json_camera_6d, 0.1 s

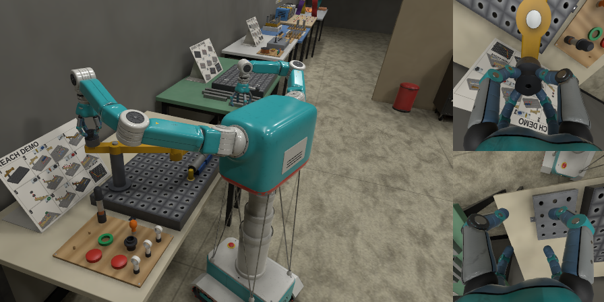R 81 -264 1832, -8 86 50, -95 9 -30, 80, tips 0 -47 123, 47 0 123, 0 47 123, -47 0 123. L -524 -75 1258, -8 86 51, 84 33 -43, 36, tips 0 24 123, 25 0 123, 0 -26 123, -25 0 123. Base. Camera 868, 7 -86 -50
{"right": {"position": [0.081, -0.264, 1.832], "rotation": [0.305, 0.500, -0.811, -0.949, 0.088, -0.302], "gripper": 0.080, "thumb": [0.000, -0.047, 0.123], "index": [0.047, 0.000, 0.123], "middle": [0.000, 0.047, 0.123], "ring": [-0.047, 0.000, 0.123]}, "left": {"position": [-0.524, -0.075, 1.258], "rotation": [0.534, -0.392, 0.749, 0.842, 0.330, -0.427], "gripper": 0.036, "thumb": [0.000, 0.024, 0.123], "index": [0.025, 0.000, 0.123], "middle": [0.000, -0.026, 0.123], "ring": [-0.025, 0.000, 0.123]}, "base": [0.000, 0.000, 0.000]}

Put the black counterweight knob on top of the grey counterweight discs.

{"right": {"position": [0.081, -0.264, 1.832], "rotation": [0.305, 0.500, -0.811, -0.949, 0.088, -0.302], "gripper": 0.080, "thumb": [0.000, -0.047, 0.123], "index": [0.047, 0.000, 0.123], "middle": [0.000, 0.047, 0.123], "ring": [-0.047, 0.000, 0.123]}, "left": {"position": [-0.524, -0.077, 1.260], "rotation": [0.436, -0.429, 0.791, 0.896, 0.290, -0.336], "gripper": 0.038, "thumb": [0.000, 0.026, 0.123], "index": [0.026, 0.000, 0.123], "middle": [0.000, -0.027, 0.123], "ring": [-0.026, 0.000, 0.123]}, "base": [0.000, 0.000, 0.000]}
